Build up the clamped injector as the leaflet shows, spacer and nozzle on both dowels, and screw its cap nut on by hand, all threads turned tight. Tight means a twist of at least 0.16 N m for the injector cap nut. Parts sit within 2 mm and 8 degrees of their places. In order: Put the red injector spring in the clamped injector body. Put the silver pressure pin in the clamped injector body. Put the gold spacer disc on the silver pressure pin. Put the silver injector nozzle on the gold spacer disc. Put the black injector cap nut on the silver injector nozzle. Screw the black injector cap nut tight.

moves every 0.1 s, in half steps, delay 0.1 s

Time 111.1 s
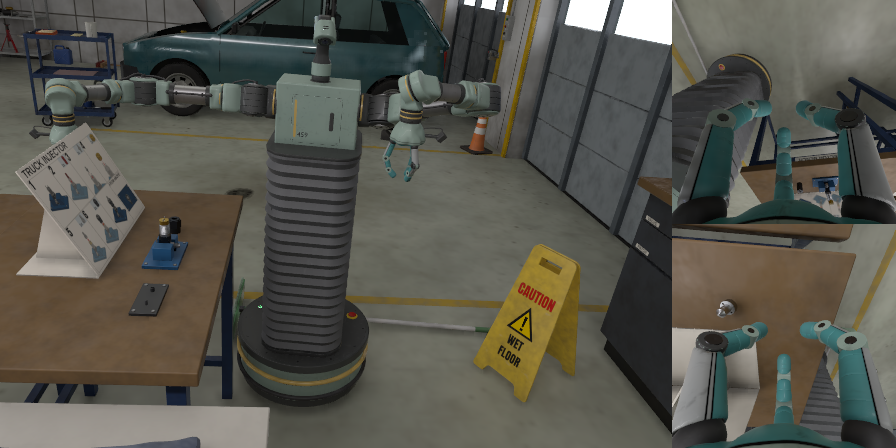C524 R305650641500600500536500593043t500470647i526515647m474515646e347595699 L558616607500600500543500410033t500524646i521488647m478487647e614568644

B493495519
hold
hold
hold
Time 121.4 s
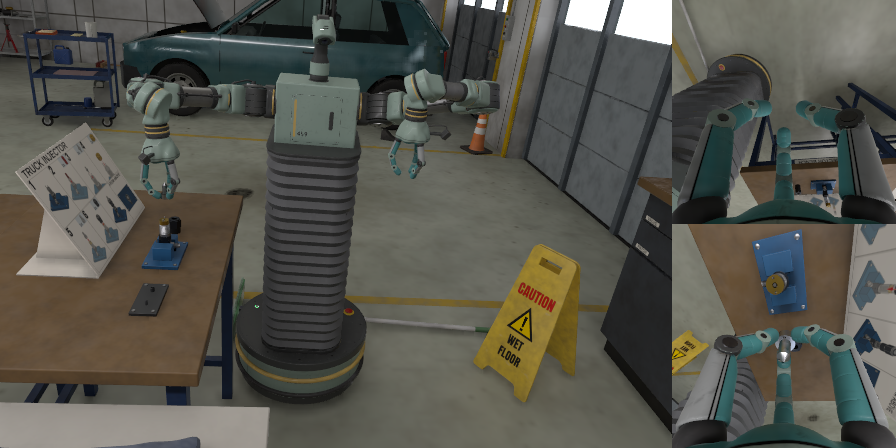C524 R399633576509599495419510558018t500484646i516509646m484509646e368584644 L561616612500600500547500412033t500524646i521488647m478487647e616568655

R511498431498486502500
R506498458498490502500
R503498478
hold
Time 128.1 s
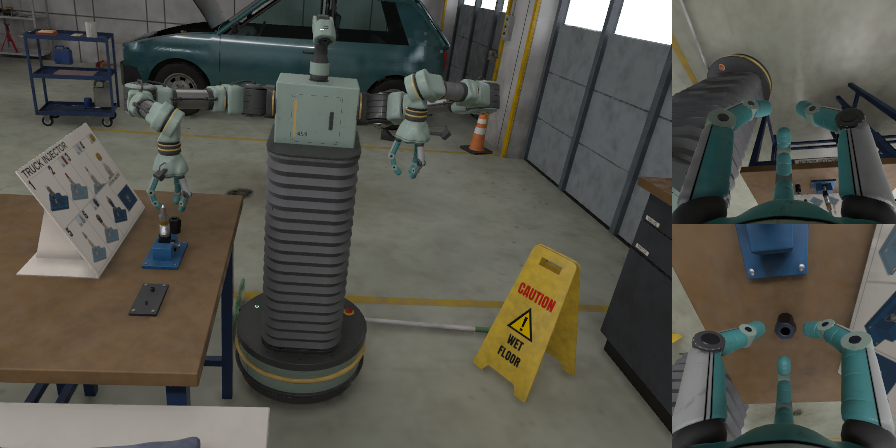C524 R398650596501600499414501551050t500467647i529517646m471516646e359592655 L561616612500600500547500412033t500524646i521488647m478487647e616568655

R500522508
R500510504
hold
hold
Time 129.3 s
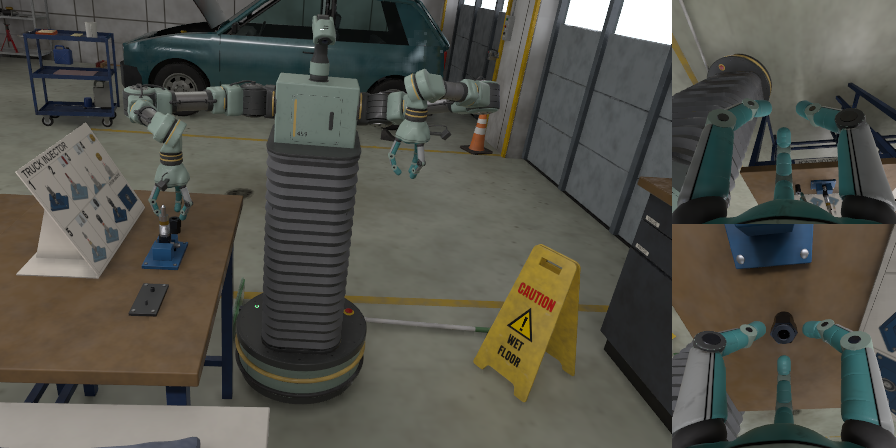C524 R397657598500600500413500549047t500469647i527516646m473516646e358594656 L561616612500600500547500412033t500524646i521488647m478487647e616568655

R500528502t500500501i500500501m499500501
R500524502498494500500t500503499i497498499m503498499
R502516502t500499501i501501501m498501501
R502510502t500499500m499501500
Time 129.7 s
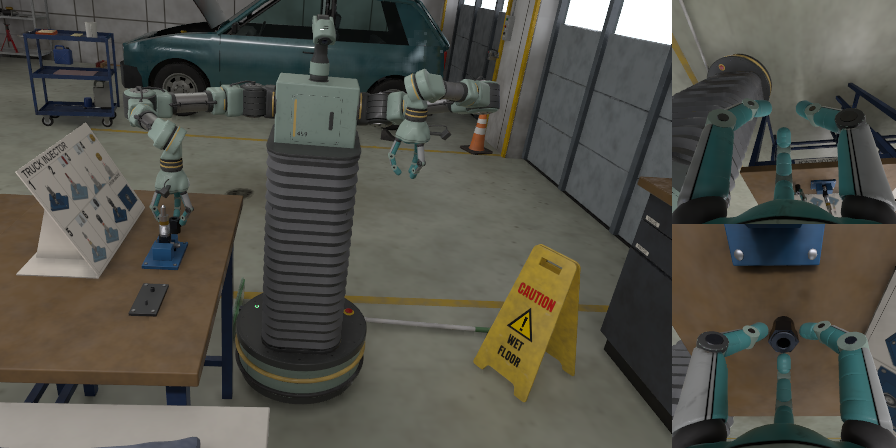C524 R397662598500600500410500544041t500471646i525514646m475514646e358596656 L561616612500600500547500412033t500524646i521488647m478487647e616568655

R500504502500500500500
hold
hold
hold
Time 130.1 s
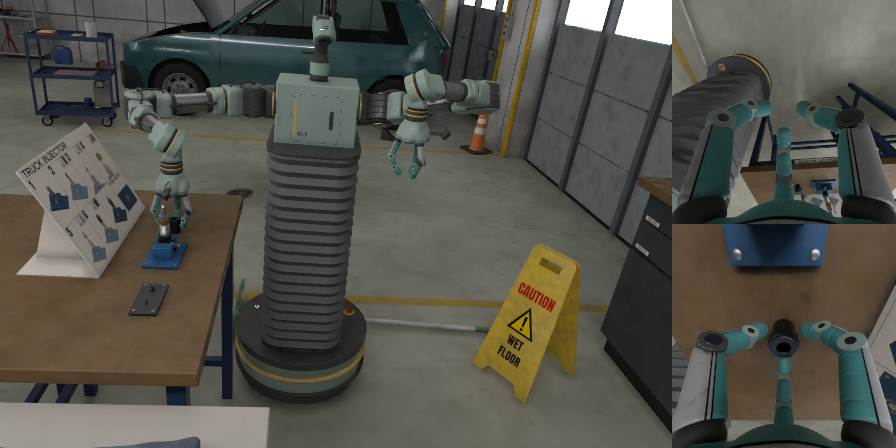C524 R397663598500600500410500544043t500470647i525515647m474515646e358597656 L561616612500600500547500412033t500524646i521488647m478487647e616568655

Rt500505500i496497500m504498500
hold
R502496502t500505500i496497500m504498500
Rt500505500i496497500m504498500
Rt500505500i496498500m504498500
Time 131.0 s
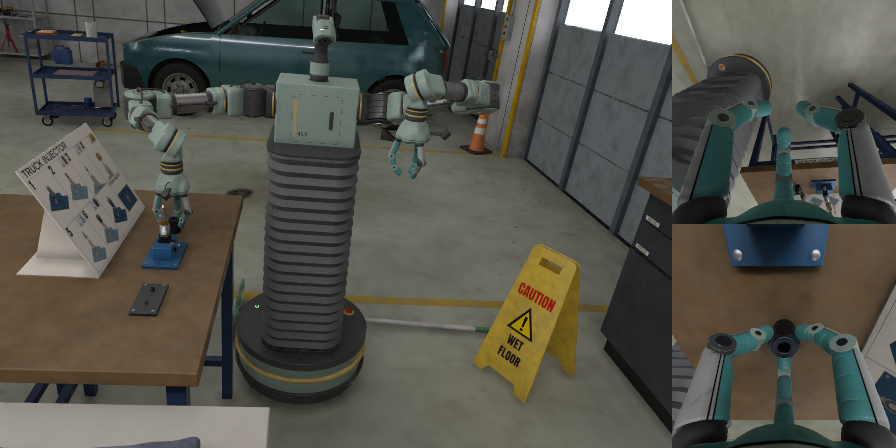C524 R397663598500600500410500544030t500477647i520511647m480512647e358597656 L561616612500600500547500412033t500524646i521488647m478487647e616568655

R500498502t500515494i483490491m516491491
hold
Rt500513494
hold
hold
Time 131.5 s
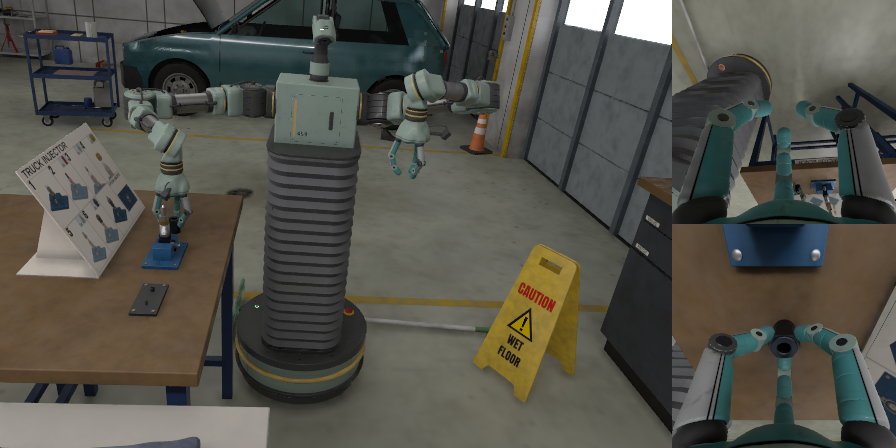C524 R397663598500600500410500544026t500479647i519511646m481511646e358597656 L561616612500600500547500412033t500524646i521488647m478487647e616568655

R500492502
R500484502
R500464502
R502442502
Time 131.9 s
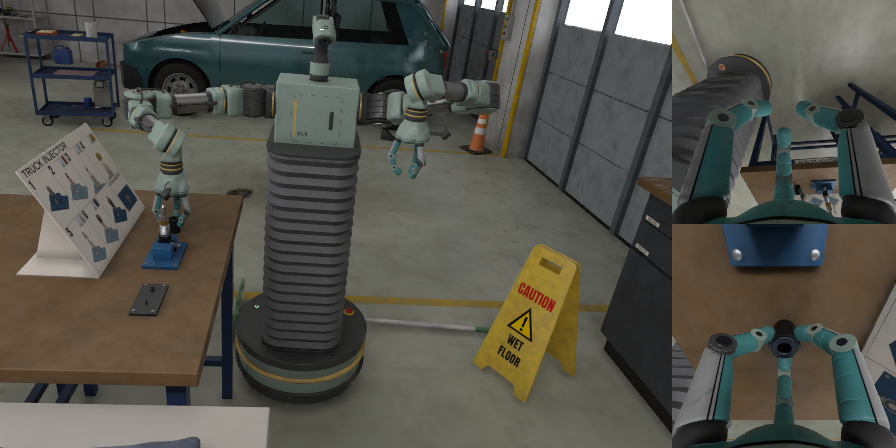C524 R397663598500600500410500544026t500479646i519511646m482511646e358597656 L561616612500600500547500412033t500524646i521488647m478487647e616568655

R502410498
R504384492500498500500
R505370478500490500500
R508370464500478500500
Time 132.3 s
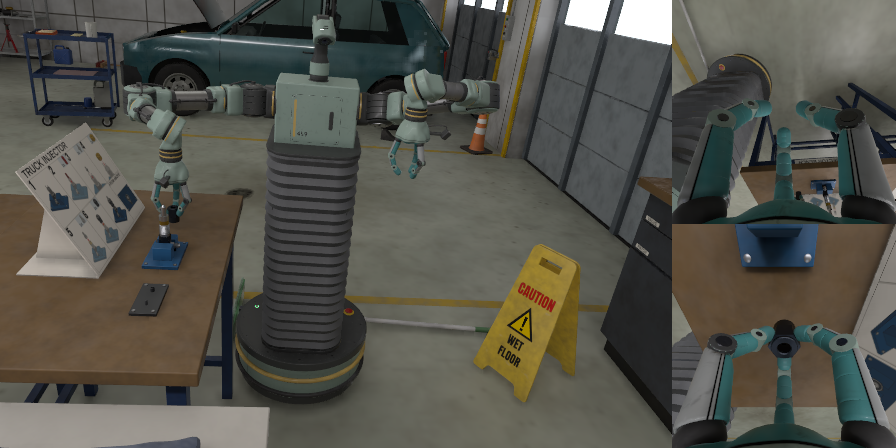C524 R397652597500600500410500544026t500479646i519511646m482511646e358592656 L561616612500600500547500412033t500524646i521488647m478487647e616568655

R509386443500450500500
R510406425500422500500
R513422405500400500500
R514428391500390500500
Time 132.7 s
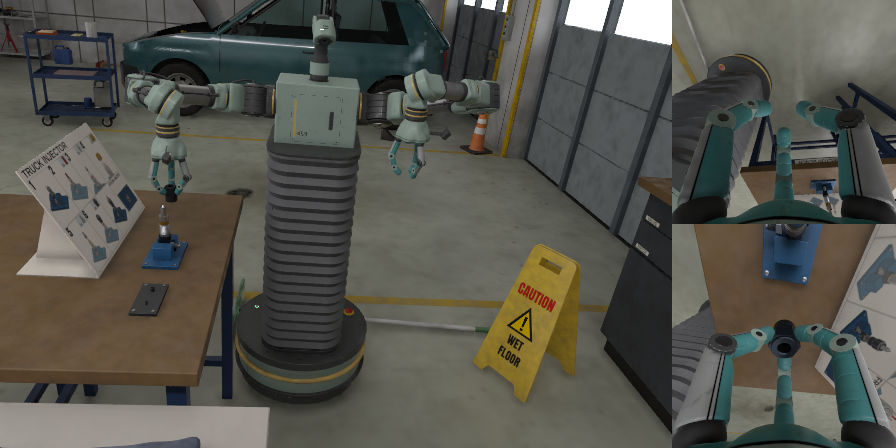C524 R398634589500600500403500524026t500479646i519511646m482511646e363583650 L561616612500600500547500412033t500524646i521488647m478487647e616568655

R518432381500388500500
R516436381498392502500
R515452401498406502500
R510472427498426500500
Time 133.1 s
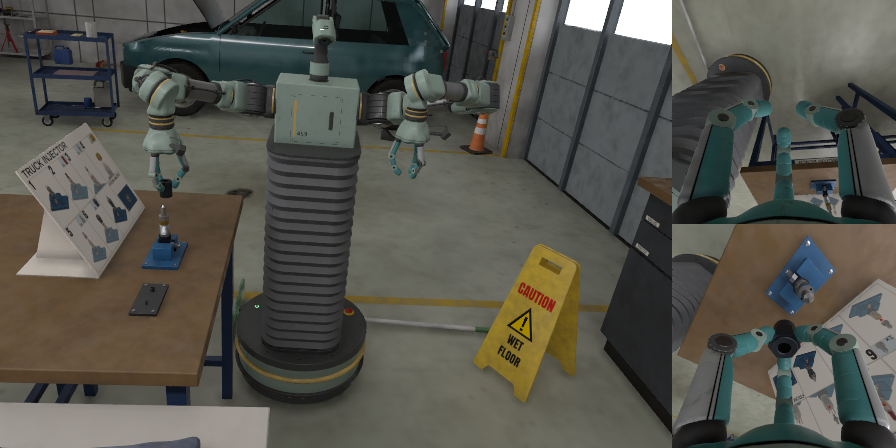C524 R400626574501600501403501474026t500479646i519511646m482511646e377573638 L561616612500600500547500412033t500524646i521488647m478487647e616568655

R506490458498452500500
R501502478498474500500
R500506492
hold
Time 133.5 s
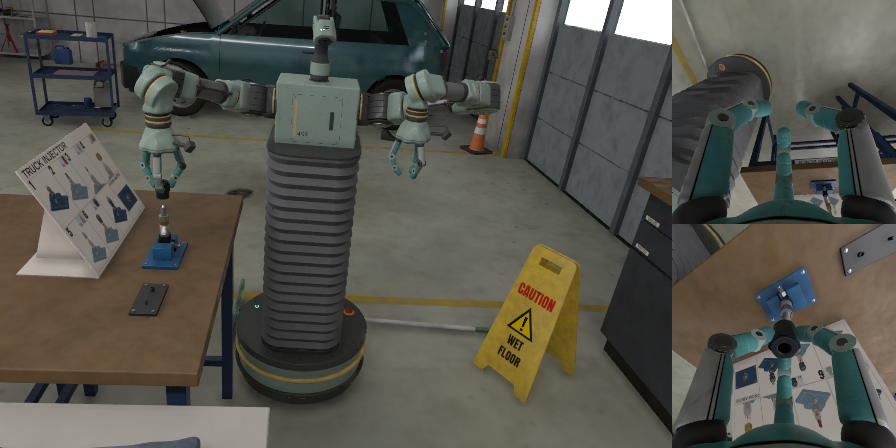C524 R402622562500600501420501440026t500479646i519511646m482511646e386571631 L561616612500600500547500412033t500524646i521488647m478487647e616568655

hold
hold
hold
hold
hold
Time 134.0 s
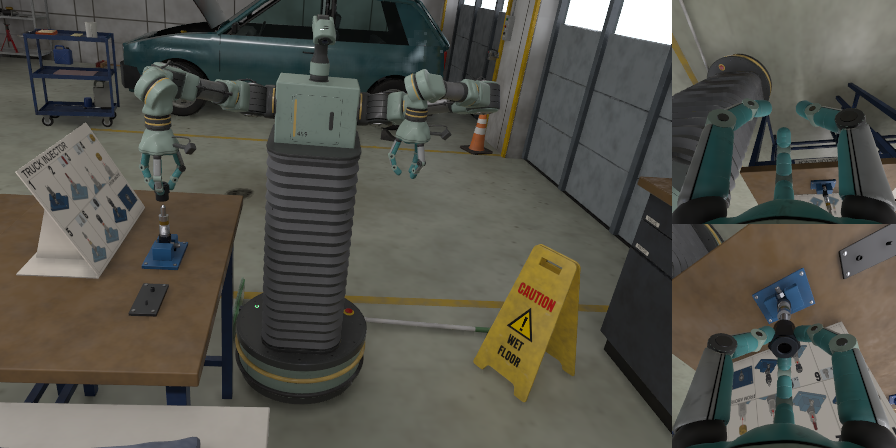C524 R402623561500600500422500438026t500479646i519511646m482511646e387571630 L561616612500600500547500412033t500524646i521488647m478487647e616568655

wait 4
R500500504
R500504504
R502510504
R502518504
R502526504500502500500
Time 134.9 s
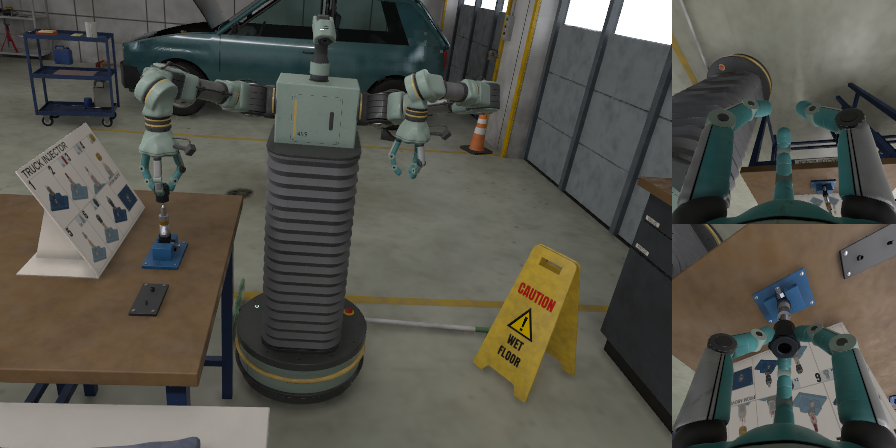C524 R402624561500600500422500438026t500479646i519511646m482511646e387572630 L561616612500600500547500412033t500524646i521488647m478487647e616568655

R500534504
R500536502
R500532502
R500524504
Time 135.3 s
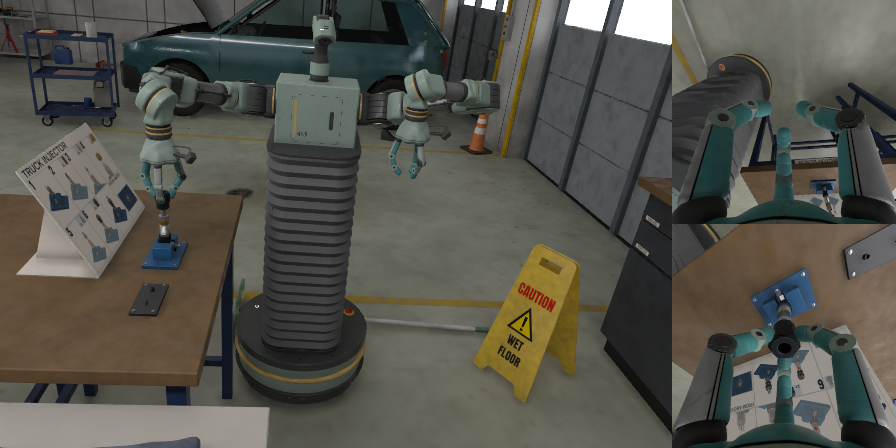C524 R402629561500600500421500439026t500479646i519511646m482511646e385574630 L561616612500600500547500412033t500524646i521488647m478487647e616568655

R500516504i485489491
hold
hold
hold
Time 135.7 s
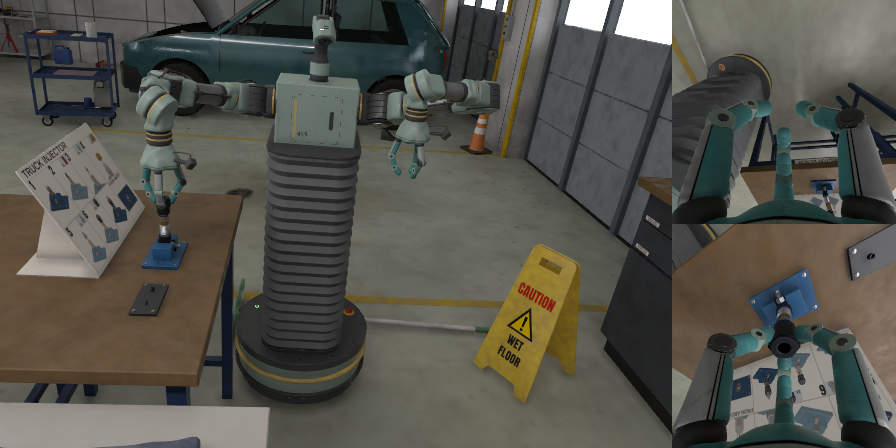C524 R402632561500600500421500439026t500479646i519510646m482511646e385576630 L561616612500600500547500412033t500524646i521488647m478487647e616568655

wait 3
R500498502
R500500502
R500502502
R500504504
R500504504
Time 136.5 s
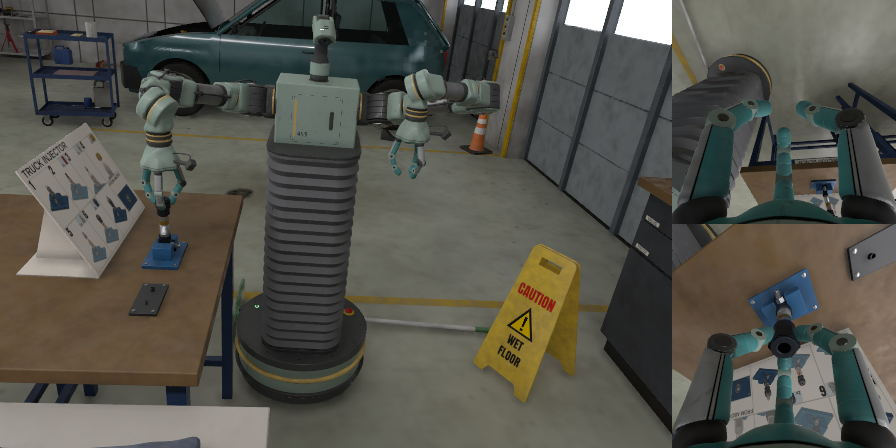C524 R402633561500600500421500439026t500479646i519510646m482511646e385577630 L561616612500600500547500412033t500524646i521488647m478487647e616568655

R500506504
R500506504
R500508504
R500508504i484490492m514491493
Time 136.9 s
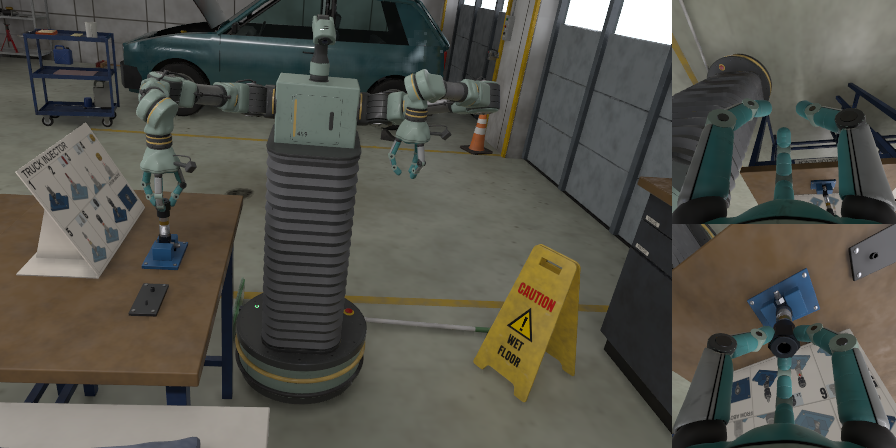C524 R402634561500600500421500439026t500479646i519510646m482511646e384577630 L561616612500600500547500412033t500524646i521488647m478487647e616568655

R500510502
R502510502
R502512502
R502512504
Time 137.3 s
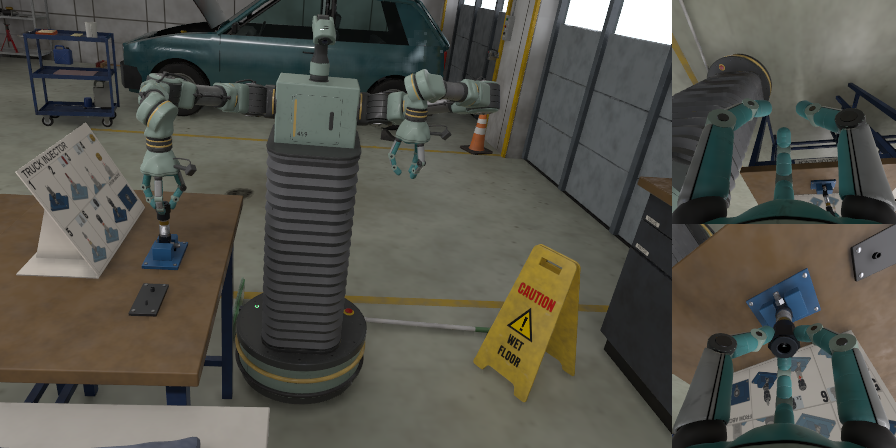C524 R402636561500600500421500439026t500479646i519510646m482511646e384579630 L561616612500600500547500412033t500524646i521488647m478487647e616568655

R500512504
R500512504
R500512504
R500512504
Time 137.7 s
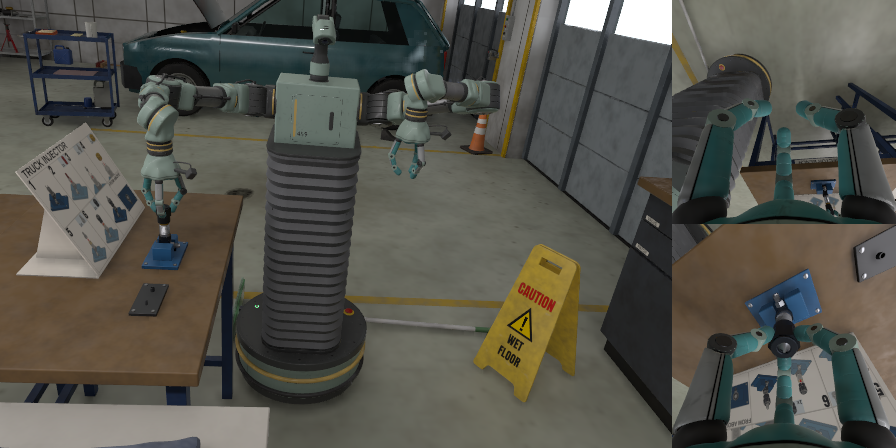C524 R402638561500600500421500439026t500479646i519510646m482511646e384580630 L561616612500600500547500412033t500524646i521488647m478487647e616568655

R500510502
R500510502
R500508502
R500506504
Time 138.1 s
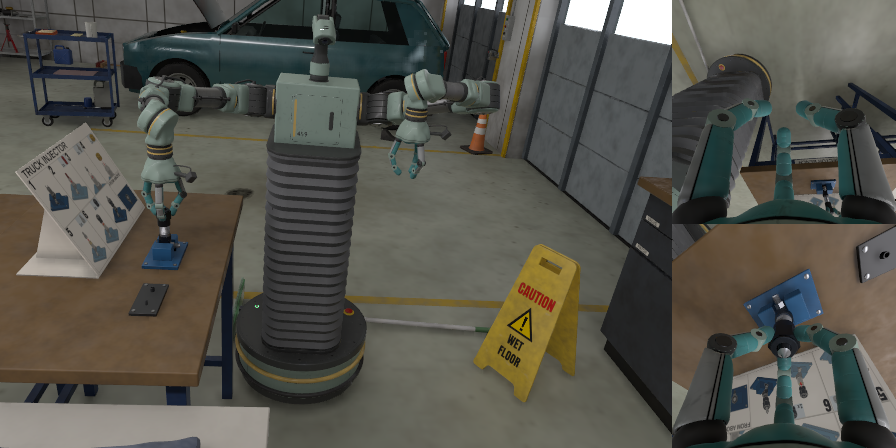C524 R402641561500600500421500439026t500479646i519510646m482511646e384581630 L561616612500600500547500412033t500524646i521488647m478487647e616568655

R500504504
R500502504
hold
hold
hold
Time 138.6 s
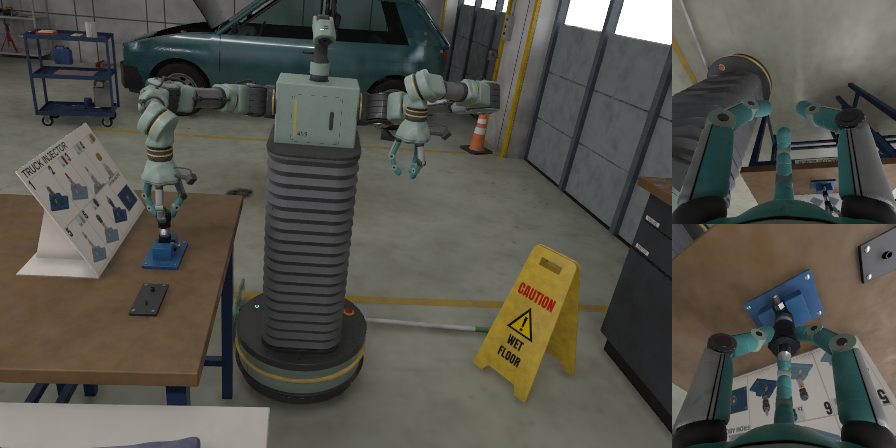C524 R402642561500600500421500439026t500479646i519510646m481511646e383582630 L561616612500600500547500412033t500524646i521488647m478487647e616568655

R500500502500502500500
R500500502500522500500
R500500502500546500500
R500500502500576500500
R500500502500598500500
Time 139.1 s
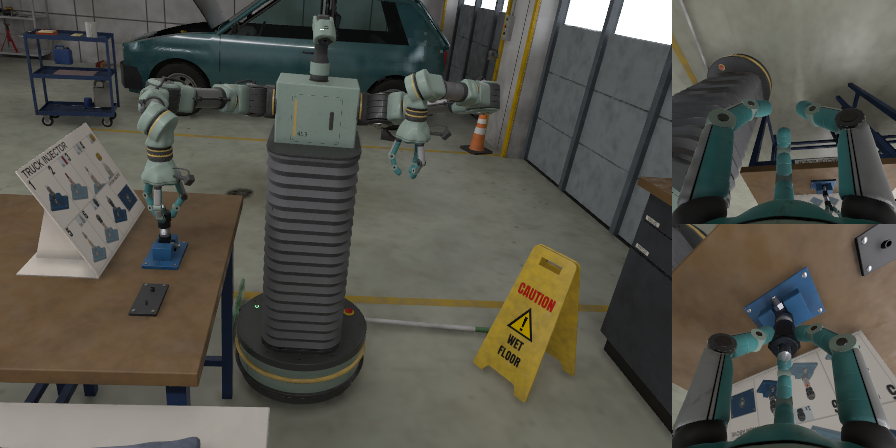C524 R402642561500600500414500449026t500479646i519510646m482511646e383582630 L561616612500600500547500412033t500524646i521488647m478487647e616568655

R500498502500614500500
R500500502500620502500
R500500502500624502500
R498500502500624502500
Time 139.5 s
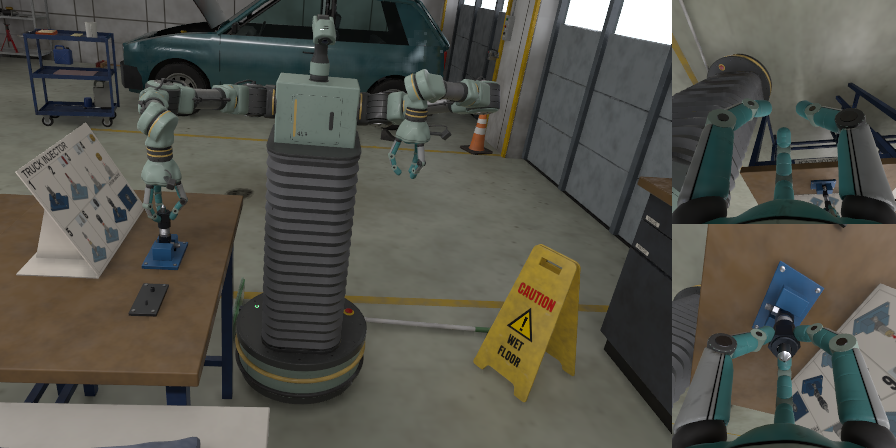C524 R402642561500600500400500497026t500479646i519510646m482511646e383583630 L561616612500600500547500412033t500524646i521488647m478487647e616568655

R498500500500624500500
R498500500498624500500
R498500502498624500500
R498500502500624500500
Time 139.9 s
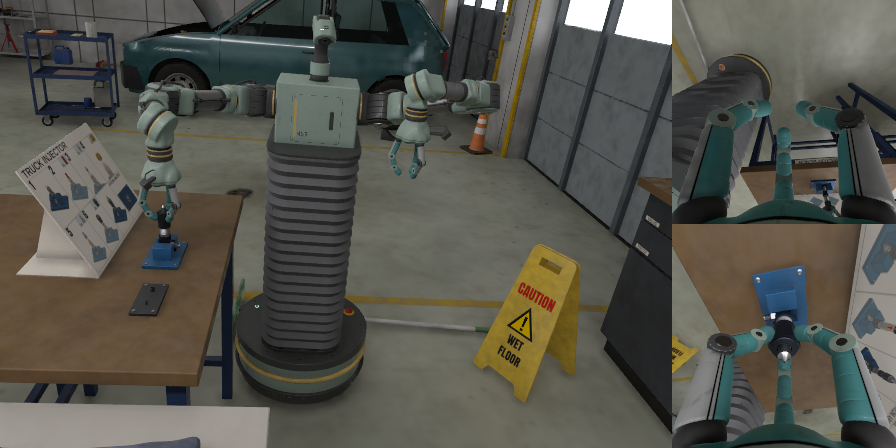C524 R402642561500600500419500558026t500479646i519510646m481511646e383585629 L561616612500600500547500412033t500524646i521488647m478487647e616568655

R498500502500624500500i484490492m514490493
R498500502500624500500
R498500502500624500500
R498498502500624500500
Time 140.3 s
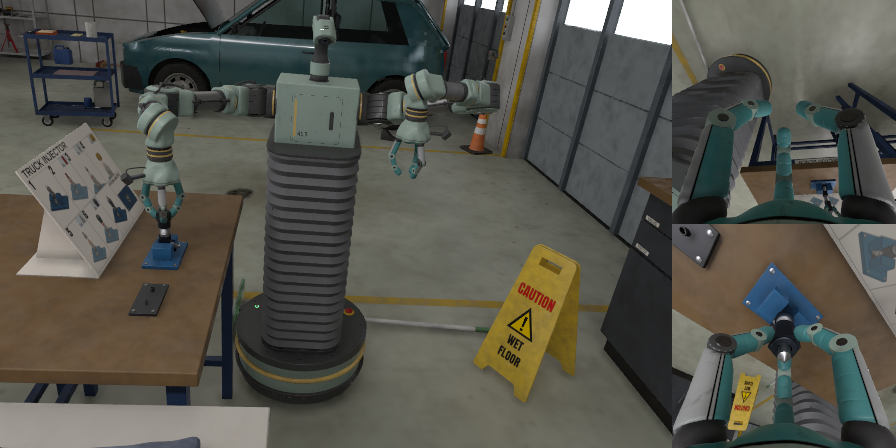C524 R402642561500600500479500598026t500479646i519510646m481511646e383586630 L561616612500600500547500412033t500524646i521488647m478487647e616568655

R498498502500624500500
R498500502500624500500
R498500502500624500500
R498500504500624500500
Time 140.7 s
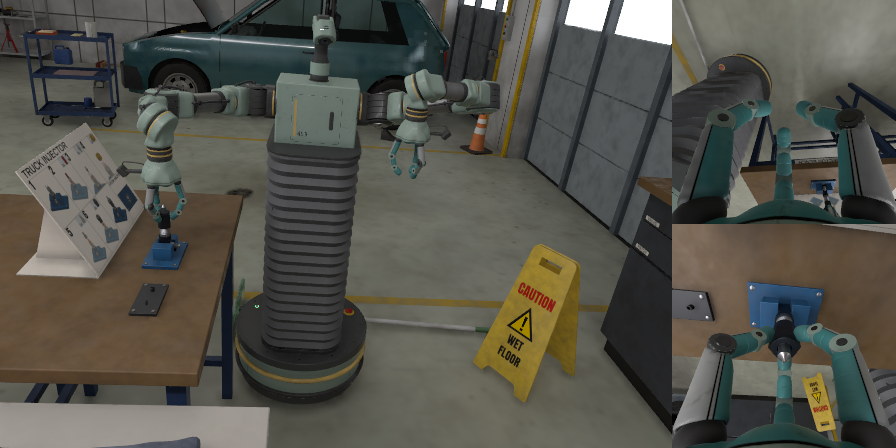C524 R402642561500600500543500590026t500480646i519511646m482512646e383588629 L561616612500600500547500412033t500524646i521488647m478487647e616568655

R498500504500624500500
R498498504500624500500
R498500504500624500500
R498500504500624500500
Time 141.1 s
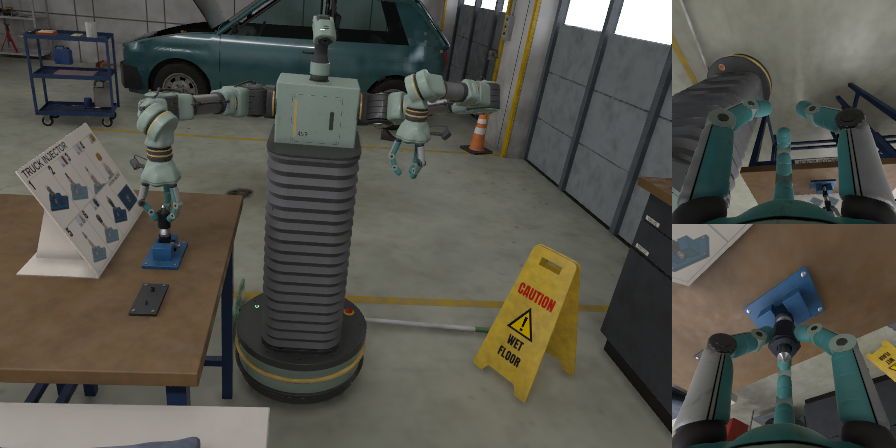C524 R402642561500600500585500553026t500479646i519511646m481511646e383590629 L561616612500600500547500412033t500524646i521488647m478487647e616568655

R498500504500624500500
R498500504500624500500
R500500504500624500500
R500500504500624500500
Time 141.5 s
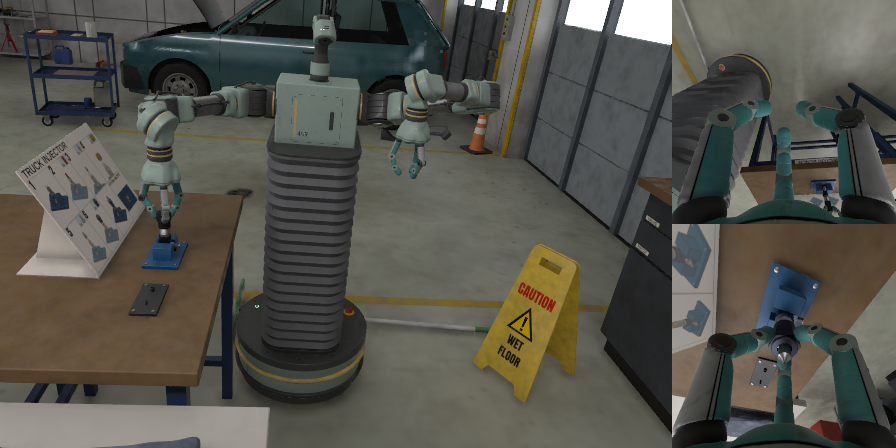C524 R402642561500600500598500482026t500480646i519511646m481511646e383592629 L561616612500600500547500412033t500524646i521488647m478487647e616568655

R500500504500624500500
R500500504500624500500
R500500504500624500500
R500498504500624500500
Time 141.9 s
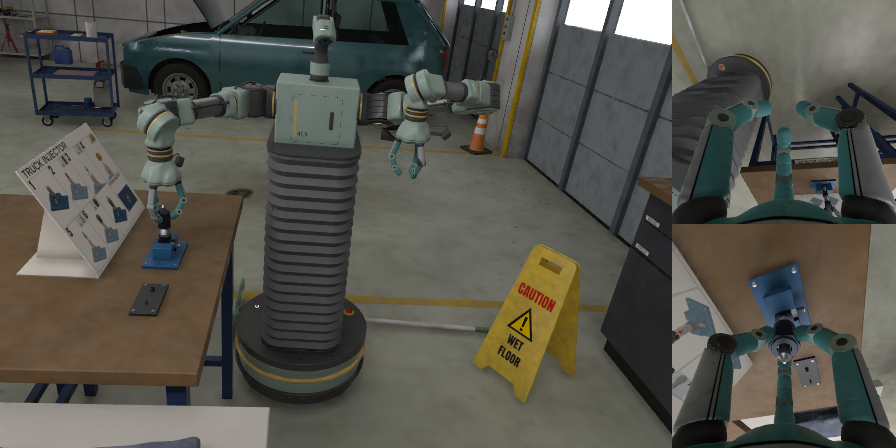C524 R402642562500600500567500426026t500480646i519511646m481512646e383595629 L561616612500600500547500412033t500524646i521488647m478487647e616568655

R500500504500622500500
R500500504500594500500
R500500504500560500500
hold
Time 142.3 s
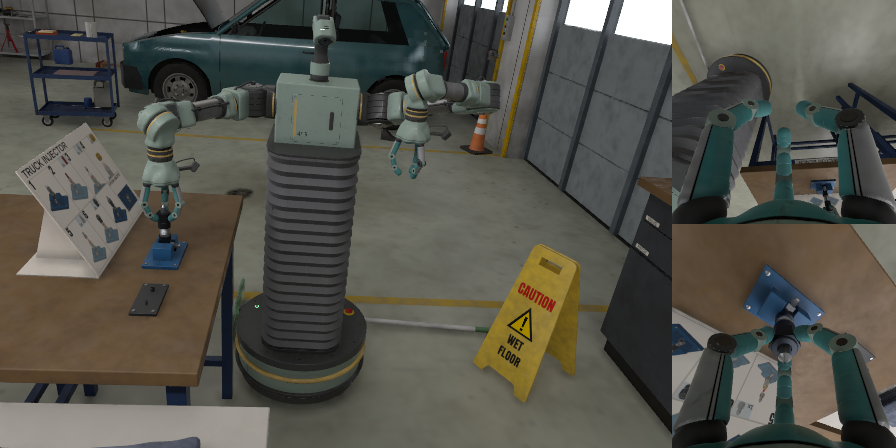C524 R402642562500600500514500401026t500480646i519511646m482512646e383597629 L561616612500600500547500412033t500524646i521488647m478487647e616568655

hold
hold
hold
R500496504
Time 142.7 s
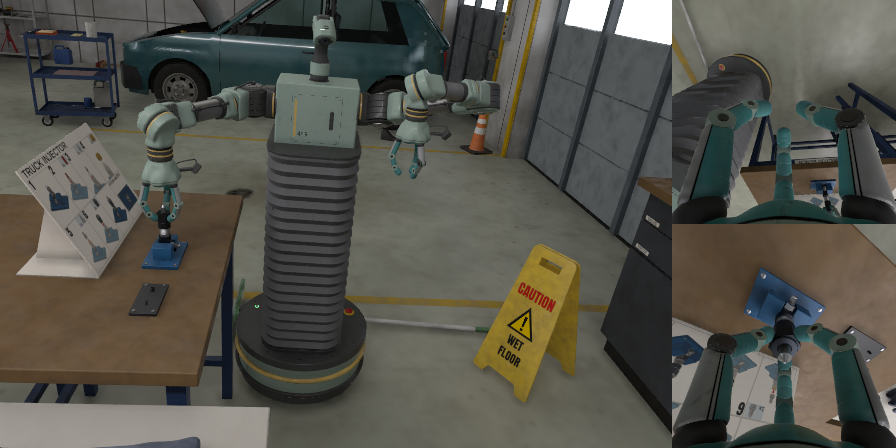C524 R402642562500600500506500400026t500480646i519511646m482512646e384598629 L561616612500600500547500412033t500524646i521488647m478487647e616568655

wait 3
R500496504500500500500
hold
Ri484490491m513489492
hold
hold
R500498502500496500500t500507497i491495496m508494496
R500500502500492500500t500501500i499499500m501500500
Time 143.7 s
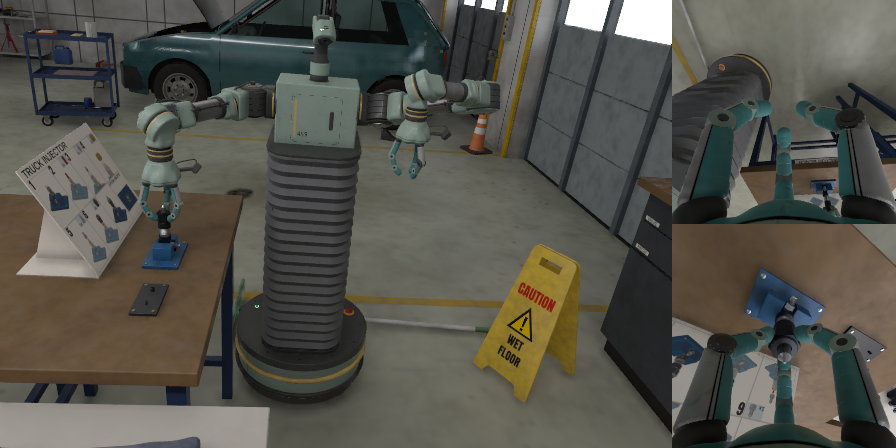C524 R402642562500600500506500400026t500479646i519511646m481511646e384598629 L561616612500600500547500412033t500524646i521488647m478487647e616568655

R500500502500484500500t500499500i501501500m499501500
R500500502500470500500t500498500i502501500m498501500
R500500500500434500500t500496500i503501500m497502500e504484496
R500500500500398500500t500492500i506503500m494504500
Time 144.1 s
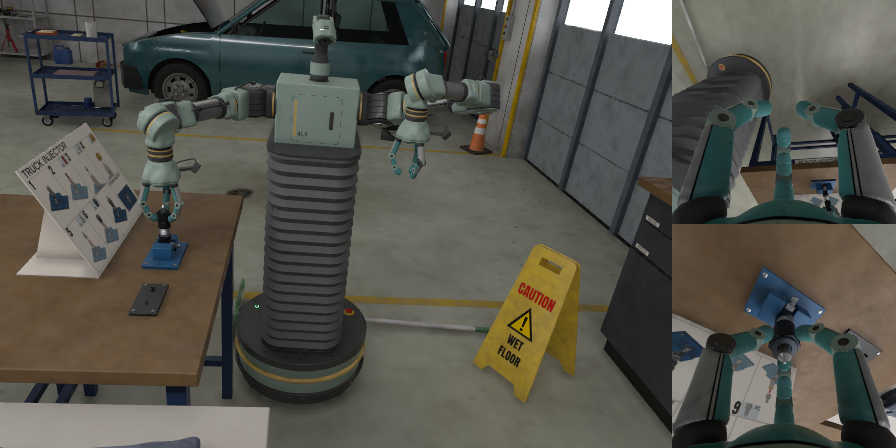C524 R402642562500600500513500401030t500478646i520512647m480512646e384597628 L561616612500600500547500412033t500524646i521488647m478487647e616568655

R498496502500370500500i506503500m494503500
R500496504500356500500m496502500
R500496504500352500500i502501500
R500496502500350500500
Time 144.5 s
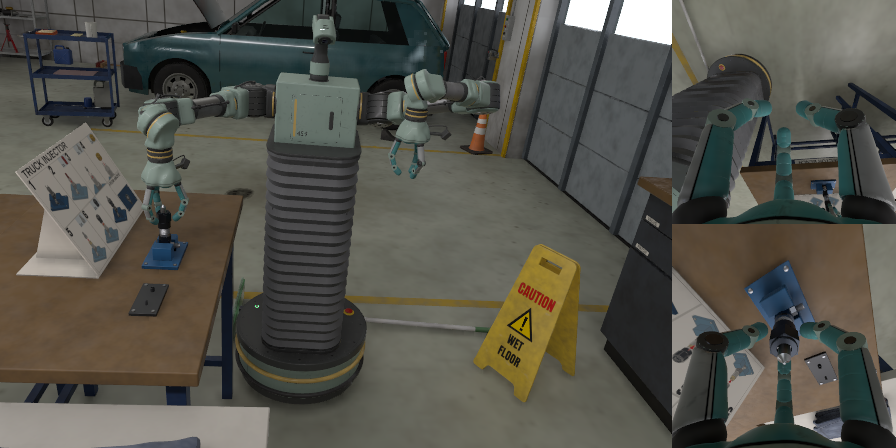C524 R402642561500600501566501425044t500470647i526515647m474515646e383594629 L561616612500600500547500412033t500524646i521488647m478487647e616568655

R500498502500350498500
R500498502500350498500
R500498502500348500500
R500496504500348500500
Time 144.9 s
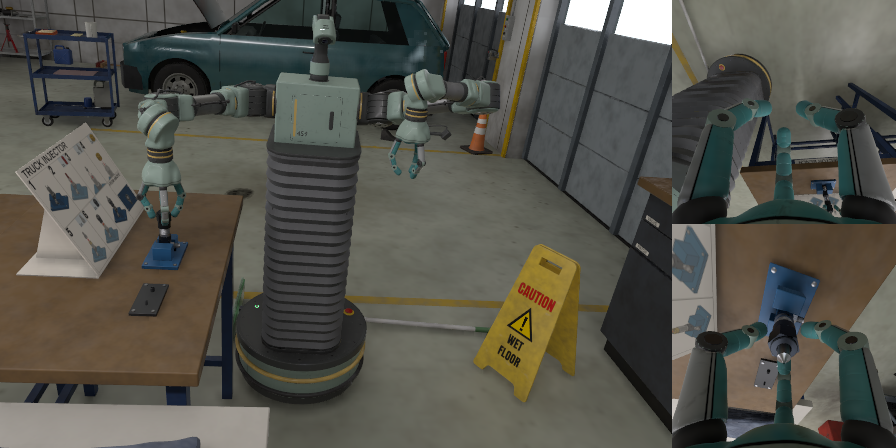C524 R402642561500600500600500494045t500470646i526515647m474516646e383591629 L561616612500600500547500412033t500524646i521488647m478487647e616568655

R500496504500348500500
R500496504500348500500
R500498502500350500500
R500498502500350500500
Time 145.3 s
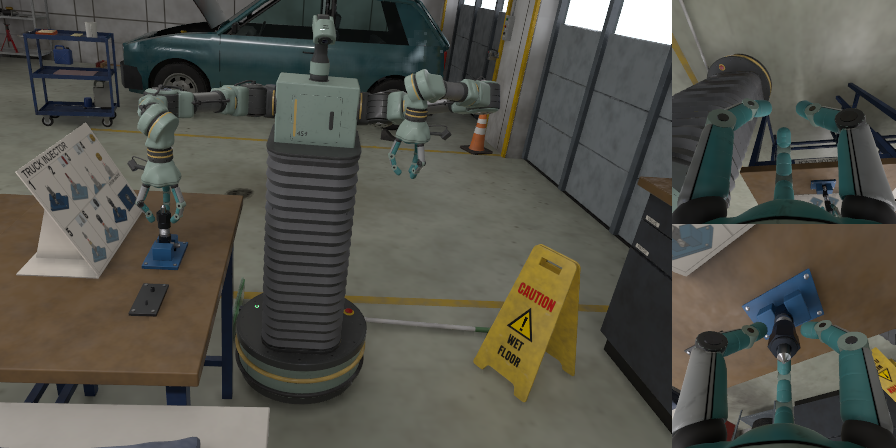C524 R402642561500600500573500568045t500470646i526515647m474516646e383588629 L561616612500600500547500412033t500524646i521488647m478487647e616568655

R500496502500350500500
R500496504500348498500
R500496504500348498500
R500498504500348500500
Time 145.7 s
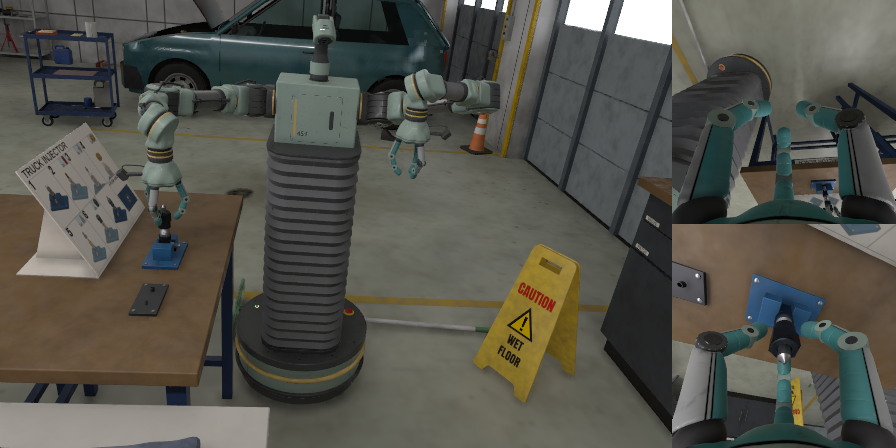C524 R402642561500600500503500600045t500470646i526515647m474516646e383585630 L561616612500600500547500412033t500524646i521488647m478487647e616568655

R500498502500348500500
R500496502500348500500
R500498502500348500500
R500498504500350500500
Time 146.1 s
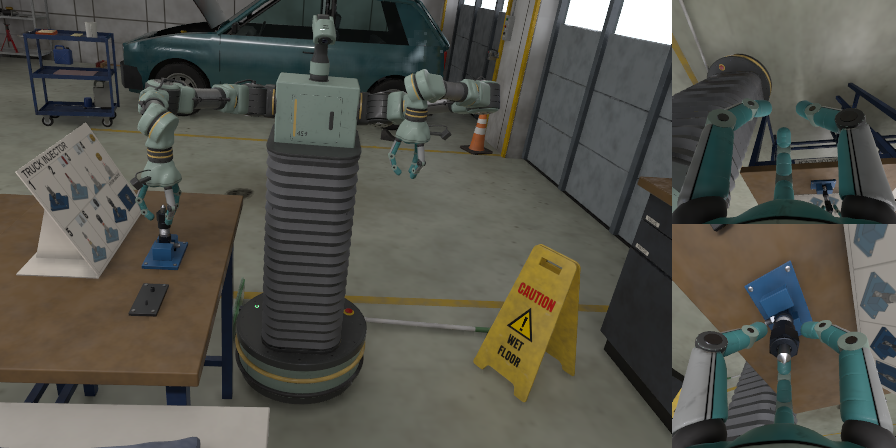C524 R402642561500600500430499571045t500470646i526515647m474516646e383583630 L561616612500600500547500412033t500524646i521488647m478487647e616568655

R500496504500350498500
R500496504500348498500
R500496502500348500500
R500498502500356500500
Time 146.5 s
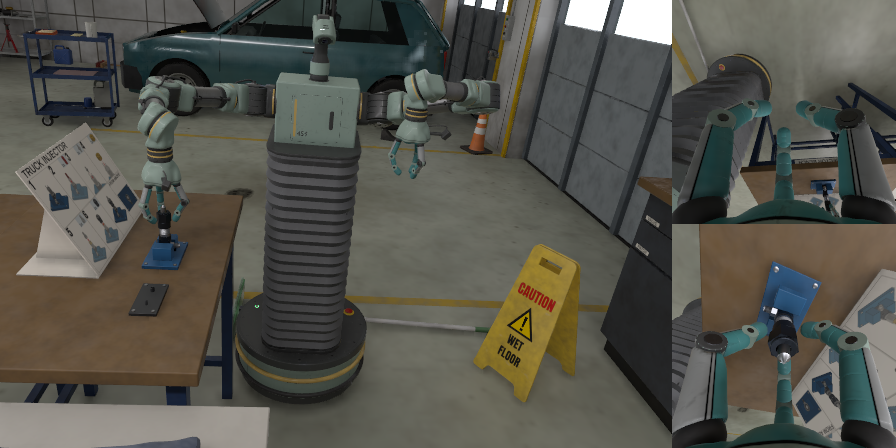C524 R402642561500600500400500500045t500470646i526515647m474516646e384581630 L561616612500600500547500412033t500524646i521488647m478487647e616568655

R500498502500394500500
R500498504500436500500
hold
hold
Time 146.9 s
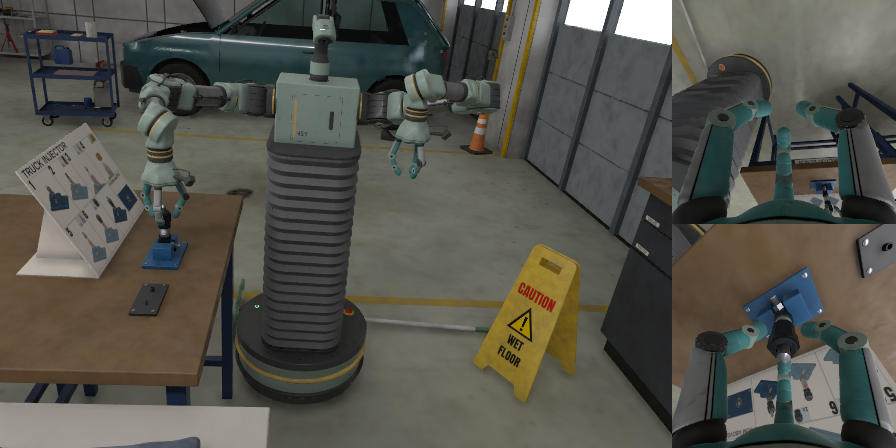C524 R402642561500600500418500443045t500470646i526515647m474516646e384579630 L561616612500600500547500412033t500524646i521488647m478487647e616568655

hold
hold
R500496502500502500500t500504500i496498500m503498500
R500496502500506500500t500505500
R500496502500510500500i495497500m504498500
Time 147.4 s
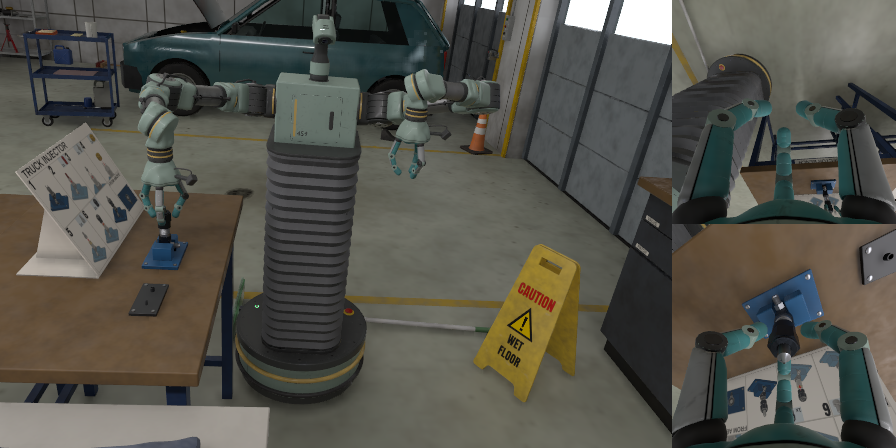C524 R402642561500600500422500437044t500470646i526515647m474515646e384579630 L561616612500600500547500412033t500524646i521488647m478487647e616568655

R500496502500520500500t500505500i495497500m504498500
R500496502500556500500t500505500i495497500m504498500
R500496504500596500500t500505500i495497500m504497500
R500496504500628500500t500499500i495497500m504497500
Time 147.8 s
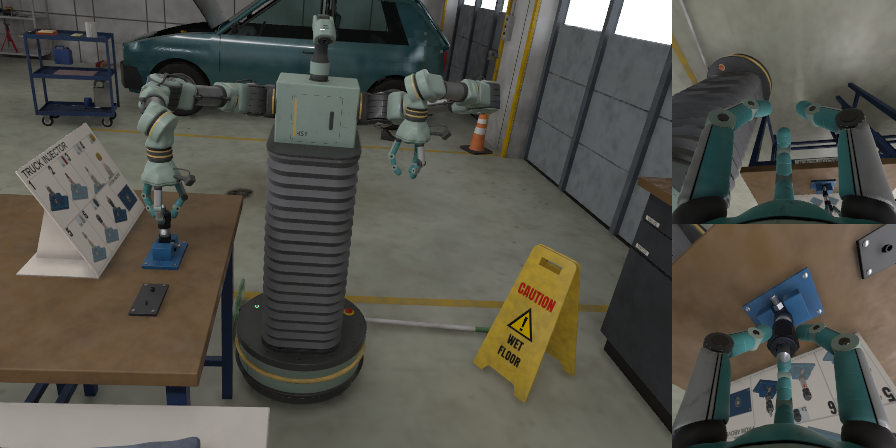C524 R402642561500600500418500442033t500476647i521512647m478513646e384579630 L561616612500600500547500412033t500524646i521488647m478487647e616568655

R498498502498644500500t500501499i498500499m500499500e502520494
R498498502498650500500t500506497i492496496m505496497
R500498504500652500500t500512495i486494493m511493494
R500498504500654500500t500515494i483491491m516490492
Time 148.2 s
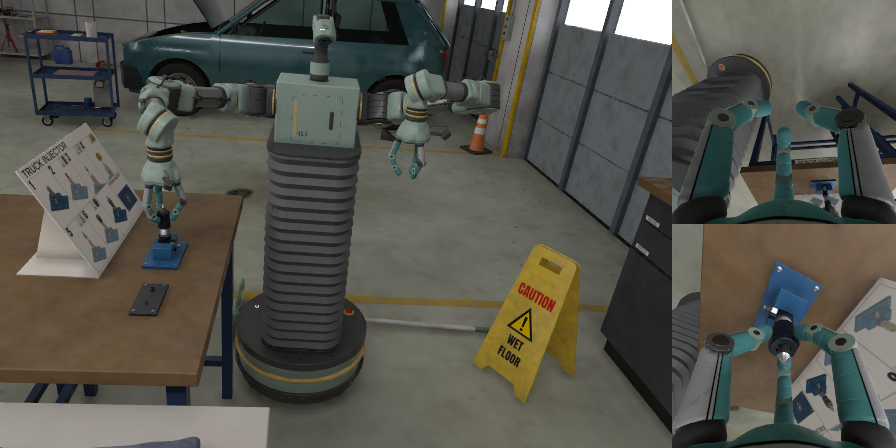C524 R402642561500600500401500513029t500477646i519510647m480512647e384581630 L561616612500600500547500412033t500524646i521488647m478487647e616568655

R500496504500654500500
R500496504500654500500
R500496504500652500500
R500496504500652500500
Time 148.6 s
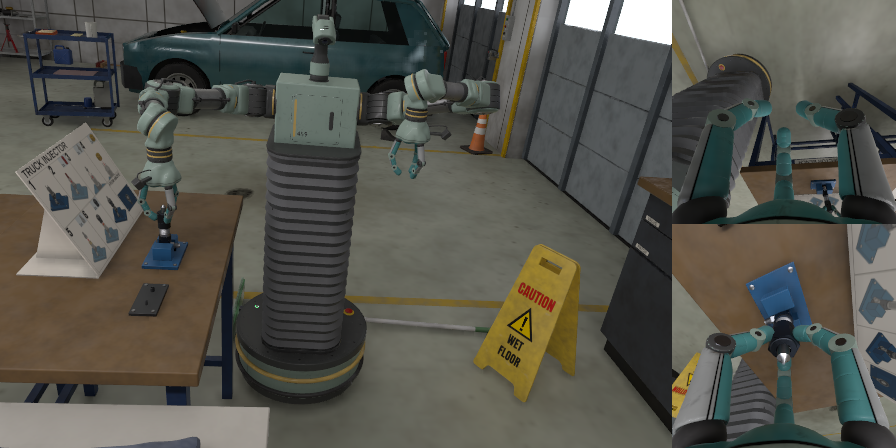C524 R402642561500600500441500581027t500479646i518510646m481512646e383583630 L561616612500600500547500412033t500524646i521488647m478487647e616568655

R500496504500654500500
R500496502500654500500
R502496502500654500500
R502496502500652502500
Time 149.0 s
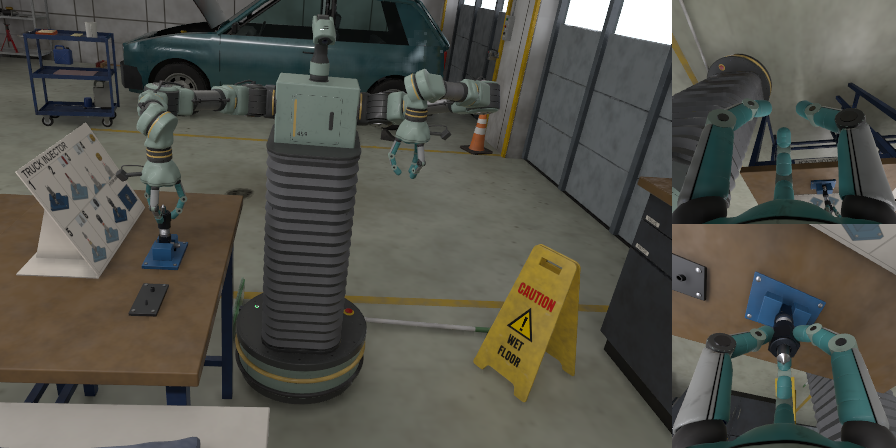C524 R402642561500600500517500599027t500479646i518510646m481512646e383585630 L561616612500600500547500412033t500524646i521488647m478487647e616568655

R502496502500652502500
R502496502500652500500
R500496502500654500500e508524492
R500494502500654500500
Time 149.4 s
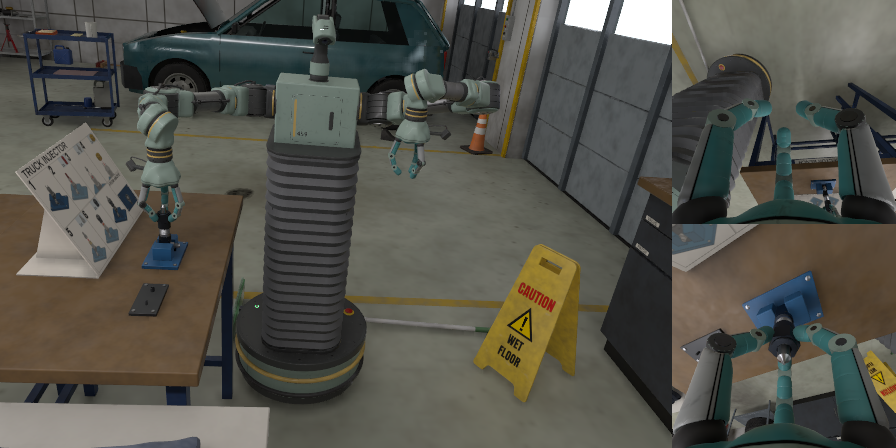C524 R402642561500600500583500556027t500479646i518510646m481512646e383587630 L561616612500600500547500412033t500524646i521488647m478487647e616568655

R500494502500654500500
R500494502500654500500
R500496502498654502500i482492491m514489492
R500494500500652502500
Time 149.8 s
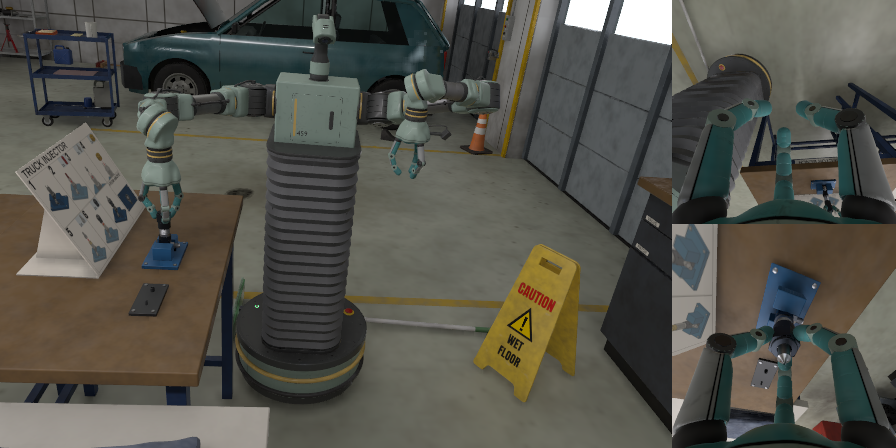C524 R402642562500600501598500478027t500479646i519510647m481512646e383591629 L561616612500600500547500412033t500524646i521488647m478487647e616568655

R500494500500652502500
R500494500500652500500
R498494500498646500500
R498494502498610500500
